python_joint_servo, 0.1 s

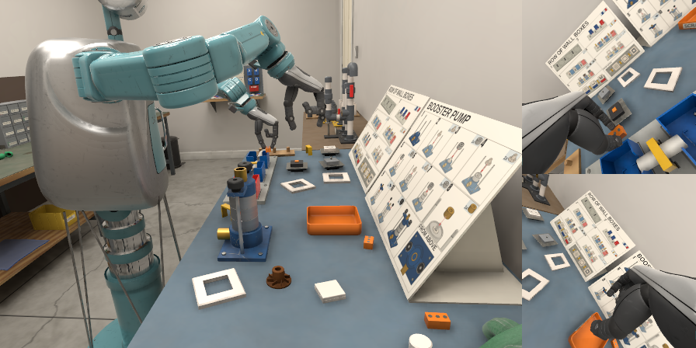R joints 97 62 -77 119 64 -80 58, 516 -263 233, 0 0 -100, 100 0 0, 33, tips 15 13 124, 15 80 125, 6 44 74. L joints 85 41 -91 117 42 -70 70, 504 112 98, 1 0 -100, -97 25 -1, 6, tips 15 -31 125, 16 -60 126, 7 -44 69. Torso joints 276. Base. Camera 241 -1037 382, 19 93 -31, 97 -22 -7
right.servo_j([1.688, 1.083, -1.340, 2.085, 1.111, -1.395, 1.005])
right.gripper.move(0.033)
right.move_thumb(0.015, 0.013, 0.124)
right.move_index(0.015, 0.080, 0.125)
right.move_middle(0.006, 0.044, 0.074)
left.servo_j([1.492, 0.716, -1.584, 2.045, 0.734, -1.226, 1.214])
left.gripper.move(0.006)
left.move_thumb(0.015, -0.031, 0.125)
left.move_index(0.016, -0.060, 0.126)
left.move_middle(0.007, -0.044, 0.069)
torso.move(0.276)
base.move(0.000, 0.000, 0.000)

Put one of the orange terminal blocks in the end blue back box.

left.servo_j([1.475, 0.839, -1.584, 2.142, 0.739, -1.183, 1.168])
left.gripper.move(0.000)
left.move_thumb(0.016, -0.037, 0.124)
left.move_index(0.017, -0.054, 0.125)
